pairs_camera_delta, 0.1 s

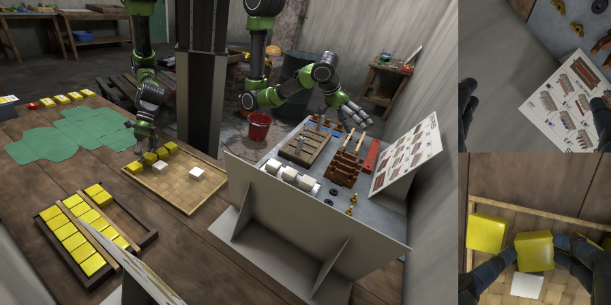R -326 7 897, -11 80 58, 27 -54 79, 41, tips 0 -29 145, 12 29 147, -12 29 147. L 440 -87 778, 54 84 -9, 13 3 99, 126, tips 0 75 145, 12 -74 147, -12 -74 147. Base. Camera 622, 11 -80 -58

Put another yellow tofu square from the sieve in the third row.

R: position x=-3 y=-7 z=-45 rotation rx=-0.2 ry=+2.2 rz=+1.7 grip=-15 thumb thumb_x=+0 thumb_y=+7 thumb_z=-1 index index_x=+0 index_y=-6 index_z=-1 middle middle_x=+0 middle_y=-6 middle_z=-2 | L: position x=+0 y=+0 z=+0 index index_x=+0 index_y=+0 index_z=+0 middle middle_x=+0 middle_y=+0 middle_z=+0 | base forward=+0 left=+0 turn_left=+0.0
